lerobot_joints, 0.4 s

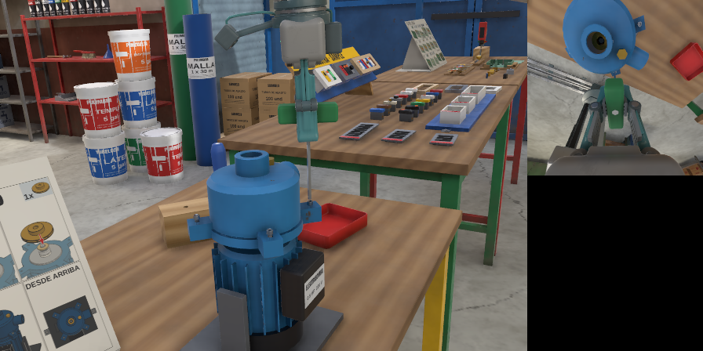R joints -9 103 146 146 -1 -105 161, 767 114 308, -2 -2 -100, 47 -88 1, 20. Torso joints 613. Base. Camera 490 680 451, 50 -81 -31, -86 -51 -5
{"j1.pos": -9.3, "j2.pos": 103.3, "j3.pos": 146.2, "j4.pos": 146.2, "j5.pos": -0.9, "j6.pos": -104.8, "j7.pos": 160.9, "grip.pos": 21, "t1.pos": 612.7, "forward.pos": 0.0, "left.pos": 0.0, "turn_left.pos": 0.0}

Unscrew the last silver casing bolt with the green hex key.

{"j1.pos": -9.3, "j2.pos": 102.7, "j3.pos": 145.6, "j4.pos": 145.6, "j5.pos": -0.9, "j6.pos": -104.4, "j7.pos": 169.5, "grip.pos": 11, "t1.pos": 612.6, "forward.pos": 0.0, "left.pos": 0.1, "turn_left.pos": 0.0}
